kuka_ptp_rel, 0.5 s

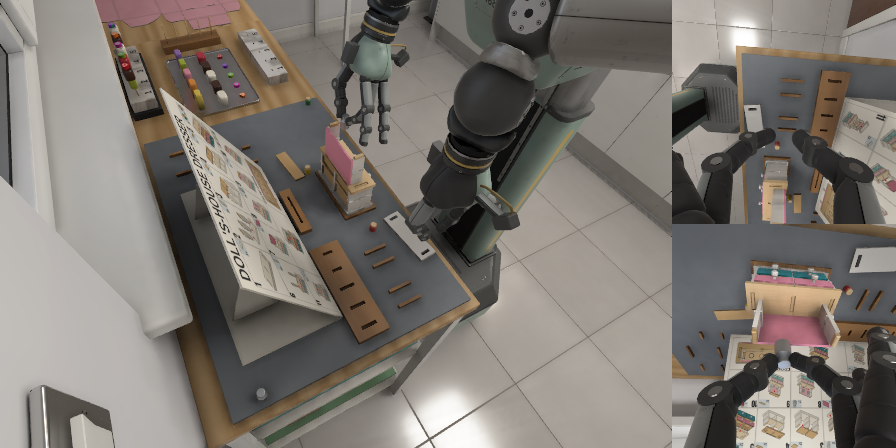R joints 122 16 -108 126 -68 0 99, 456 -21 1015, 34 6 -94, -17 98 0, 8, tips 0 -14 145, 23 85 142, 0 12 146, -23 79 145. L joints 128 50 -122 120 -77 19 -24, 458 269 1010, 0 0 -100, 100 1 0, 16, tips 0 17 145, 23 -102 129, 0 -16 147, -23 -103 129. Torso joints 718. Base. Camera 761 483 1471, -30 -50 -81, -89 46 5

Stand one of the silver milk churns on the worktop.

R: PTP_REL {A1 -6.73, A2 -10.26, A3 -3.35, A4 -1.81, A5 1.36, A6 -8.45, A7 7.43}
R: GRIP(0.0)
L: PTP_REL {A1 -0.02, A2 -0.08, A3 0.04, A4 0.02, A5 0.01, A6 0.00, A7 0.10}
L: GRIP(15.6)
